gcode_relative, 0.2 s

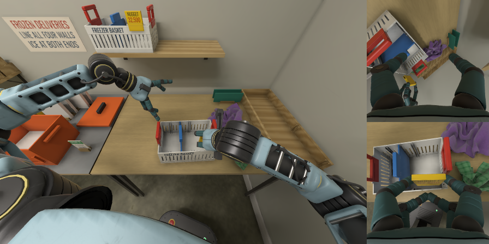R 401 30 180, 51 25 -82, 33 -94 -8, 52, tips 17 -32 130, 19 36 131, -19 5 123, -19 -4 123. L 476 254 252, 51 -45 -73, 81 -2 58, 79, tips 18 48 131, 19 -47 131, -19 -81 124, -19 80 124. Base. Head 20 48. Camera 127 29 568, 62 23 -75, 35 -94 0

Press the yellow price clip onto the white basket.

T1 G91 G1 X-9.4 Y-5.7 Z-13.4 A-3.4 B-3.7 C1.0 S37.1
T2 G91 G1 X-6.9 Y26.5 Z-0.6 A0.5 B-0.4 C-3.2 S78.8
